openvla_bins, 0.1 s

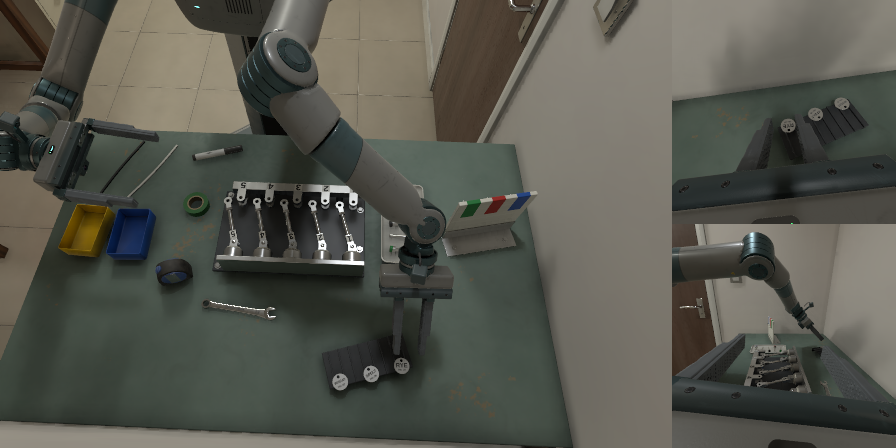R -366 -105 756, 99 14 1, -13 93 -34, 128. L 143 240 790, -3 95 31, -100 -3 1, 37. Base. Camera 1711, 1 -45 -89

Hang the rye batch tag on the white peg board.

128 128 128 128 128 128 255 127 134 131 128 128 128 63 128 128 128
